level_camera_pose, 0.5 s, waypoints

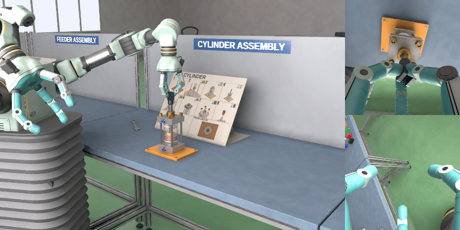R -258 197 794, 62 75 -24, -69 67 28, 86, tips 0 -51 147, 45 25 147, -45 25 147. L -15 273 1407, 1 100 -1, 100 -1 -6, 6, tips 0 13 142, 9 -3 140, -9 -7 142. Base. Camera 504, 0 24 97, 100 2 0
R435549448562575476431567528086t500500500i500500500m500500500 L496568602501600499600499494006t500500500i500500500m500500500 B500500500

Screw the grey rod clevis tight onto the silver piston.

R436549448562575476430566528086t500499500m499500500 L497572601500600500532500405022t500477484i471513475m529519472
